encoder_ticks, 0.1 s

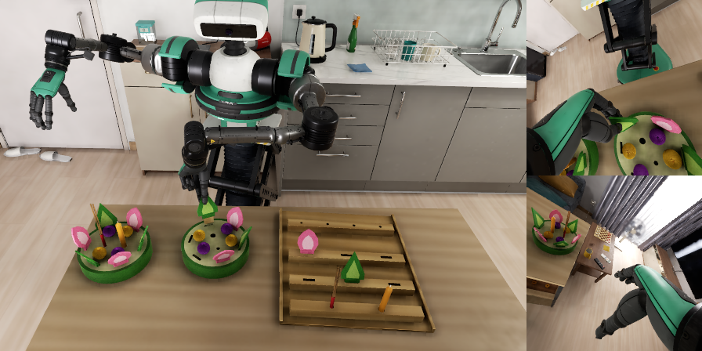R joints 101 107 -71 121 -88 75 -165, 392 -438 1092, 0 0 -100, 100 0 0, 96, tips 15 -12 123, 21 106 124, 4 106 125, -13 107 122, -28 104 102. L joints 95 27 -86 92 102 -90 -78, 460 42 945, 31 23 -92, 74 55 38, 0, tips 15 -38 124, 24 -53 126, 7 -52 126, -10 -41 58, -22 -41 52. Torso joints 244. Base. Camera 1191 392 1630, -78 -19 -60, -26 96 3
3202,3266,1243,3424,1044,2900,174,96,15,-12,123,21,106,124,4,106,125,-13,107,122,-28,104,102,3124,2354,1067,3092,3208,1026,1156,0,15,-38,124,24,-53,126,7,-52,126,-10,-41,58,-22,-41,52,244,0,0,2048

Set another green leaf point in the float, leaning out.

3202,3266,1243,3424,1045,2900,174,96,15,-12,123,21,106,124,4,106,125,-13,107,122,-28,104,102,3115,2353,1071,3073,3218,1024,1128,0,16,-46,121,23,-48,124,6,-48,124,-11,-41,58,-21,-41,52,244,0,0,2048
